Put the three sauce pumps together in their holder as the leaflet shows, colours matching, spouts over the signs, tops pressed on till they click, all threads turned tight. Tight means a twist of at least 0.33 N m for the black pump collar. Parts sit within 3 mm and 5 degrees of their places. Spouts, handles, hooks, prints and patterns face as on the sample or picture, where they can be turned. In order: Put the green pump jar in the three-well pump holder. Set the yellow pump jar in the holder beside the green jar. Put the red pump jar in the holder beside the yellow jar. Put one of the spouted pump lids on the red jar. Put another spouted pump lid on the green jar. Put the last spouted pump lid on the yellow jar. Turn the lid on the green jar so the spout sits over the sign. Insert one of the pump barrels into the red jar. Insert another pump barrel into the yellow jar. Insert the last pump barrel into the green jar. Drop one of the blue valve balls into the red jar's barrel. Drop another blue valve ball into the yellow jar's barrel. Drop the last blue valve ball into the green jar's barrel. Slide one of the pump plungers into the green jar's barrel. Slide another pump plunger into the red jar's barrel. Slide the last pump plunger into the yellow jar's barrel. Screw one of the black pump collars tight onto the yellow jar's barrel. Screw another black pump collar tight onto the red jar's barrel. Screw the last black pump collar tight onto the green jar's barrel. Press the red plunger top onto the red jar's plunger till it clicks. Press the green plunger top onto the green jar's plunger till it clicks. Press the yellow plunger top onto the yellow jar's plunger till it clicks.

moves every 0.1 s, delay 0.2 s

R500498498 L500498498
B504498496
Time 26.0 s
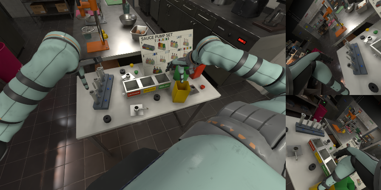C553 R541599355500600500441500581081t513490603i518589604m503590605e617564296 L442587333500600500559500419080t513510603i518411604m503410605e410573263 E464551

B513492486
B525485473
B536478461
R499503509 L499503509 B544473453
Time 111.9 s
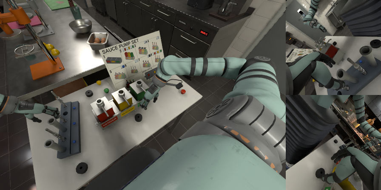C554 R513623326500600500422500437049t513508605i518570606m503570605e598565323 L402621305500600500406500465053t512494605i518428606m503428605e385581227 E464551

L500510499m500505500
L500510499t500495500i500503500m500505500
L500508499t500496500i500504500m500505500
L500504499t500496500i500504500m500505500
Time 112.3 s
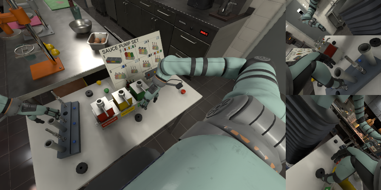C554 R513623326500600500422500437049t513508605i518570606m503570605e598565323 L401625305500600500406500465045t512490605i518430606m503433606e386583228 E464551

Lt500496500i500505500m500506500
Lt500496500i500506500m500506500
Lt500496500i500506500m500506500
Lt500496500i500507500m500506500
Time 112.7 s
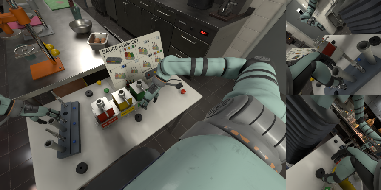C554 R513623326500600500422500437049t513508605i518570606m503570605e598565323 L401627305500600500406500465035t513485605i518435606m503439606e387584228 E464551

Lt500496500i500507500m500506500
Lt500501500i500507500m500501500
Lt500498499i500502499m500502499
Lt500492498i500504498m500503498
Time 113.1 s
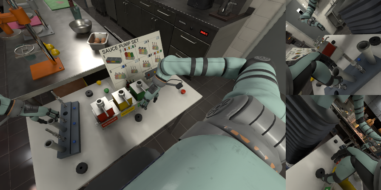C554 R513623326500600500422500437049t513508605i518570606m503570605e598565323 L401627305500600500406500465026t513483605i518443606m503444606e387584228 E464551

Lt501486497i500506498m501504498
L501498499t501488498
L501494498
L500487498m500504499
L500477499t501490498
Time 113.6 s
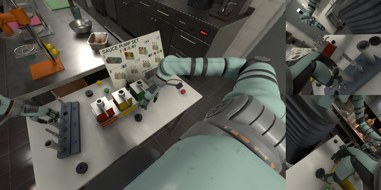C554 R513623326500600500422500437049t513508605i518570606m503570605e598565323 L402627305500600500406500465025t513482604i518444605m504445605e387584228 E464551

L500467499
L500457499
L501450499t501488498i499508498m500505499
L505448501500498500500t501486497i499509497m500505498
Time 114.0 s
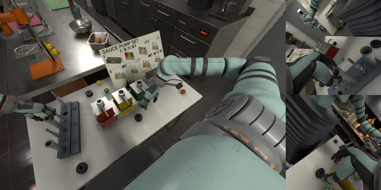C554 R513623326500600500422500437049t513508605i518570606m503570605e598565323 L401618305500600500406500465025t513482604i518444606m503445605e385579227 E464551

L511450504500496500500m500506498
L519455508500494499500
L525460512500493499500
L533466516500492500500m501505498e507487520
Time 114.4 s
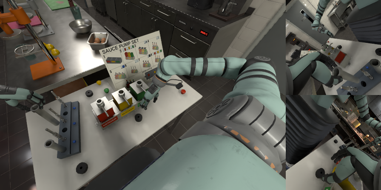C554 R513623326500600500422500437049t513508605i518570606m503570605e598565323 L404596306500600500408500462024t513481604i518444605m503445605e381568229 E464551

L540473520500491500500e510490523
L543479522500490500500
L545484522500490500500
L546488522501491499500
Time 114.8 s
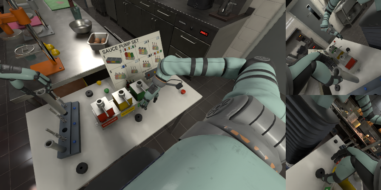C554 R513623326500600500422500437049t513508605i518570606m503570605e598566323 L418582314500600499413499451024t513482604i518444605m503445605e384561237 E464551

L547492522501491499500
L547495522501490500500
L546496523501490500500
L546497523501490500500
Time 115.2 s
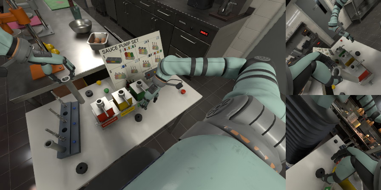C554 R513623326500600500422500437049t513508605i518570606m503570605e598565323 L438577324500600499421499438024t513482604i518444605m503445605e391556249 E464551

L546498523501491500500
L543501521501492500500
L539503519501493500500
L532505515501496499500
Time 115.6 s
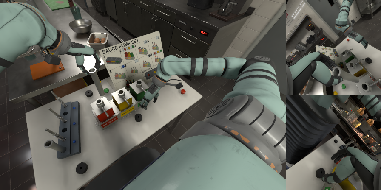C554 R513623326500600500422500437049t513508605i518570606m503570605e598565323 L459576335500600499431499428024t513482604i518444605m503445605e403552261 E464551

L524507511501498500500
L515508507
L508509502
L503507500
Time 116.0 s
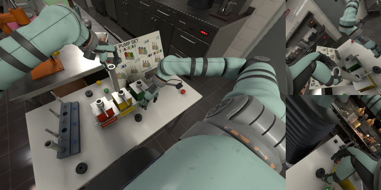C554 R513623326500600500422500437049t513508605i518570606m503570605e597565323 L473579342500600499437499423024t513482604i518444605m503445605e414551268 E464551

L500503499501500499500
hold
hold
hold
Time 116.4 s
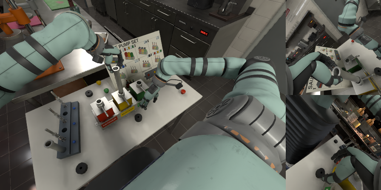C554 R513623326500600500422500437049t513508605i518570606m503570605e597565323 L476582344500600500437500423024t513482604i518444605m503445605e416553269 E464551

L499502498
L499505498
L499507498
L500508498
